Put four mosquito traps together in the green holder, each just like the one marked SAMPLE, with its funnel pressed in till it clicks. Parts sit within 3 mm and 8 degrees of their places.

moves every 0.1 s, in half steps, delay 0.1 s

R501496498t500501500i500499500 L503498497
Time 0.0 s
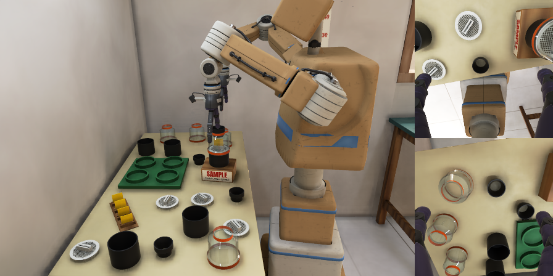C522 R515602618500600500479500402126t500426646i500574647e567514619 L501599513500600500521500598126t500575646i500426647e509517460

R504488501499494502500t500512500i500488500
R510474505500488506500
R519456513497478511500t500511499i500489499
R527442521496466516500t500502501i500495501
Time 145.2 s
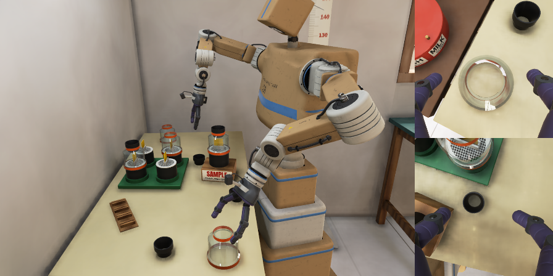C522 R479622590479598497480499598076t500452646i500544647e495533639 L505639428442577474460500592105t500561646i500440647e578554406

R514598485498500494500t500503500i500495500
R515594487501500496500t500498500i500505500
R512580490501500496500t500499500
R508562491499500496500
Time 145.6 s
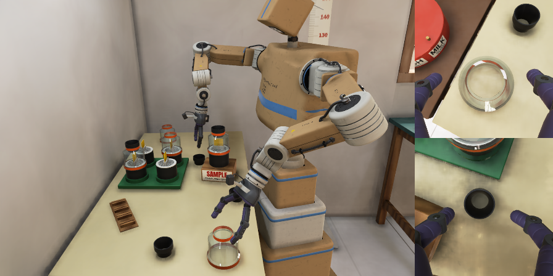C522 R482644587484599498480499598070t500455646i500542647e491546632 L505639428441577474460500592105t500561646i500440647e578554406

R505542496
R504522501499500498500
R502508501
hold
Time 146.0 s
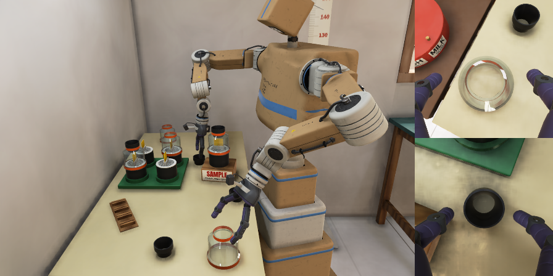C522 R482652586487599498480500598073t500455646i500545647e491551631 L505639428441577475460500592105t500561646i500440647e578554406

R502498501
R502498501
hold
hold
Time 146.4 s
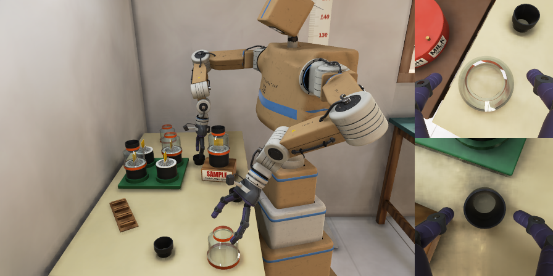C522 R482653586487599498480500598073t500455646i500545647e491551631 L505639428441577475460500592105t500561646i500440647e578554406

R500498500
L502496501
hold
L502498501
L502498501
hold
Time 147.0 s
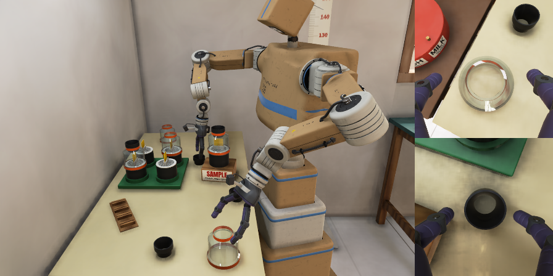C522 R482653585487599498480500598073t500455646i500545647e491551631 L505639428441577475460500592105t500561646i500440647e578554406

R502502501
R503512503500498500500
R501520504
R501526502
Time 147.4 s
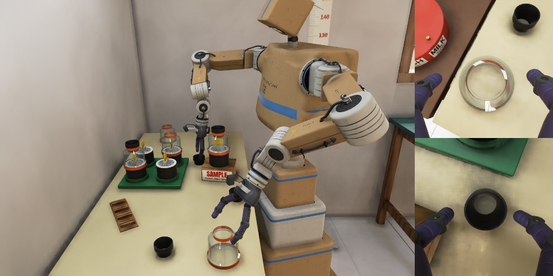C522 R482655586487599498479500598073t500455646i500545647e491553630 L505639428441577475460500592105t500561646i500440647e578554406

R501520502t500512500i500488500
R503510503
Rt500512500i500488500
Rt500503500i500497500
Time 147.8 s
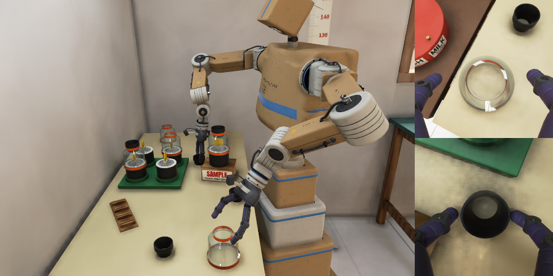C522 R482658586487599498479500598056t500464646i500537647e491555630 L505639428441577475460500592105t500561646i500440647e578554406

R502496501t500510498i500485497
Rt500520494i500470491
R501492502t500528491i500459485
R501484502
R501468502t500528490i500458484
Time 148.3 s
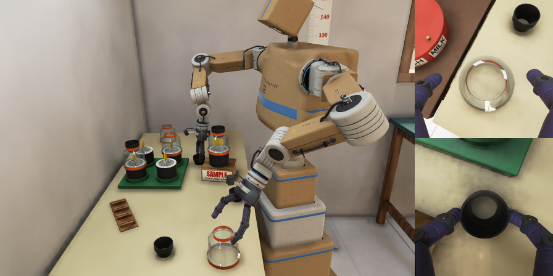C522 R482657586487599498479500598052t500466646i500535646e491554630 L505639428441577475460500592105t500561646i500440647e578554406

R501450502
R498428501t500528491
R491408499e504434505
R484396496500500500500e507424504
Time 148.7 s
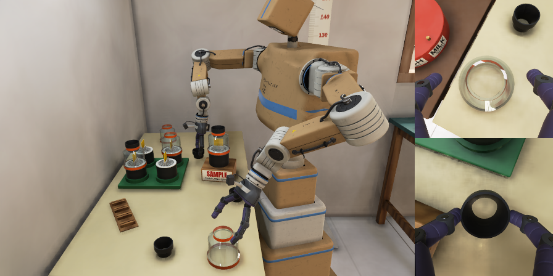C522 R482645585486599497479500598052t500467645i500535646e491544632 L505639428441577475460500592105t500561646i500440647e578554406

R480394496e511426503
R471398494
R462400491
R448404487
